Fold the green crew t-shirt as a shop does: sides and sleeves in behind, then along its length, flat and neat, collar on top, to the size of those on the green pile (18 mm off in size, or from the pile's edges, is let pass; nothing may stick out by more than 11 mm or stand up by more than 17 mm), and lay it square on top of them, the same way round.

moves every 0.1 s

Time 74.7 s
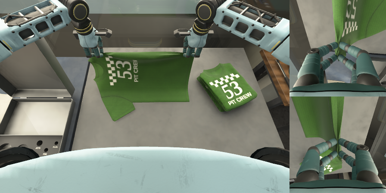C564 R550618363500599512499488599001t518491629i519508629m481509629r481492629e598558296 L447618362500599511500511401000t519510628i519494628m481492628r481508628e402557295 E500564

R503476504504500500500 L503477504505500500500
R503473505505500500500 L503473506505500500500
R504470507505500500500 L503470507505500500500
R504468508505500500500 L502468508505500500500
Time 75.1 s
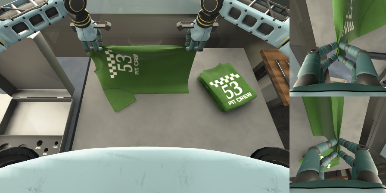C564 R551610365500599517499483599001t518491629i519508629m481509629r481492629e599555295 L448610365500599517500517401000t519510628i519494628m481492628r481508628e401554295 E500564

R503467509505500500500e500487501 L503466509505500500500
R503465510505500500500e499484502 L503465510505500500500
R503464512505500500500 L503465511505500500500
R503465513505500500500 L503465512505500500500e507485506
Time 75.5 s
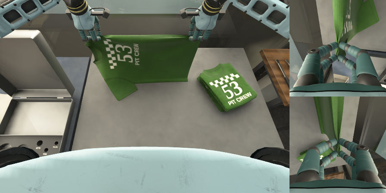C564 R552600369500597522499478597001t518491629i519508629m481509629r481492629e599551296 L449600368500598522500522402000t519510628i519494628m481492628r481508628e402551296 E500564

R502466513505500500500 L503466513506500500500
R503468512506500500500 L503467513506500500500
R503469512506500500500 L502469513506500500500
R503471513506500500500 L503471513506500500500
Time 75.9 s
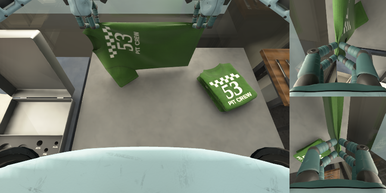C564 R553589373500596528499472596001t518491629i519508629m481509629r481492629e598547296 L450589373500596528500528404000t519510628i519493628m481492628r481508628e404546297 E500564

R503472515506500500500 L502472514506500500500
R502473516507500500500 L502473516506500500500
R502473518507500500500r500537470 L502473518507500500500
R502473519507500500500 L502474518507500500500
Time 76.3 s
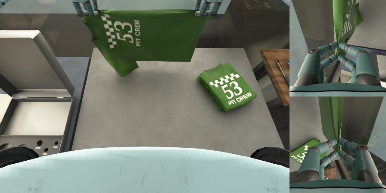C564 R554580379500594534499466594001t518492629i519508629m481509629r481492629e596544297 L451580379500594534500534406000t519510628i519493628m481492628r481508628e407543299 E500564

R502475519506500500500 L502474519507500500500
R501477518506500500500 L502477518507500500500
R501479517507500500500 L501480517507500500500m500537470
R501483515507500500500 L501483515507500500500
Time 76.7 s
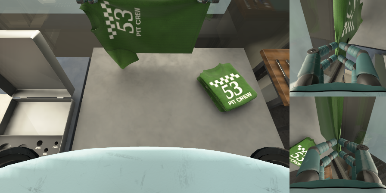C564 R554572386499591540499460591001t518492629i519508629m481509629r481493629e593541299 L451573385500591541500541409000t519510628i519493628m481492629r481508628e410540300 E500564

R501486513507500500500 L500486513506500501500
R501489511 L501489511505500500500
R500492509504500500500 L500491509504500500500r500464471
R500493508503501500500 L500493508503500500500
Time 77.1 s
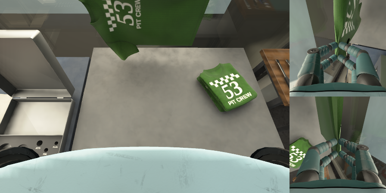C564 R555569390499589546499454589001t518492628i519508629m481509629r481493629e591540300 L452569390500589546500546411000t519510628i519493628m481492629r481508628e412539301 E500564

R500494508503501500500 L500494508503500500500
R500495507503500500500 L500495507503500500500
R500496506503500500500 L500495506503500500500
R500497504503500500500 L500496504503500500500
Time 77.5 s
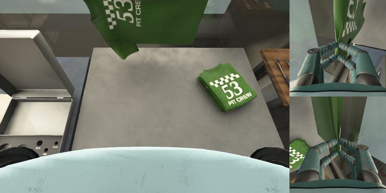C564 R555567393499588548500452588001t518492628i519508629m481510629r481493629e590540301 L452567393500587548500548413000t519509628i519493628m481492629r481508628e414539302 E500564

R500497502 L500497503
R500498501502500500500 L500498501502500500500
hold
hold
